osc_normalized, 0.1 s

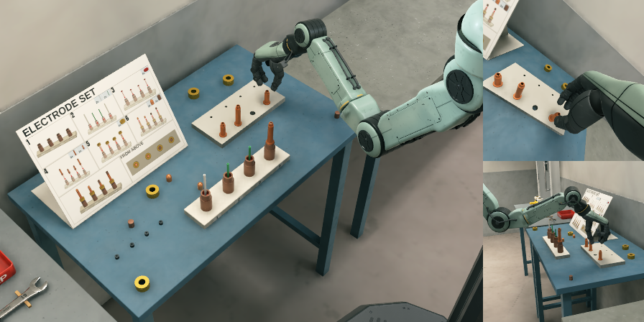R 648 -339 118, 0 1 -100, 95 -32 -1, 26, tips 19 34 149, 31 79 150, 8 79 150, -14 49 80. Base. Camera 103 1056 1402, 28 -62 -74, -91 -41 0

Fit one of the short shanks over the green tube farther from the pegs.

[0.013, -0.026, -0.029, 0.000, 0.000, 0.000, 0.56, 0.000, 0.000, 0.000, 0.000, 0.000, 0.000, 0.000, 0.000, 0.000, 0.000, 0.000, 0.000, 0.000, 0.000, 0.000]
